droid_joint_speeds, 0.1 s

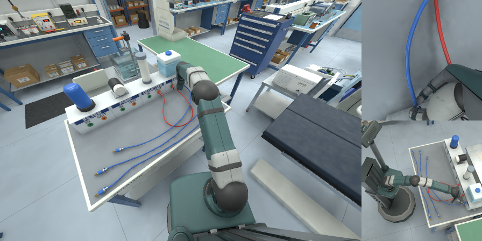R joints -7 55 55 44 -145, 824 56 49, 83 -25 -50, -37 42 -83, 1, tips 16 35 124, 17 59 125, 6 43 69. Torso joints 537. Base. Camera 15 165 632, 61 -7 -79, -11 -99 0

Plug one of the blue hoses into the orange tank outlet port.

[-0.07, -0.37, 0.52, -0.17, 0.18, 0.78, 0.000, 0.000, 0.000, 0.000, 0.000, 0.000, 0.000, 0.000, 0.000, 0.001, 0.000, 0.000, 0.00]
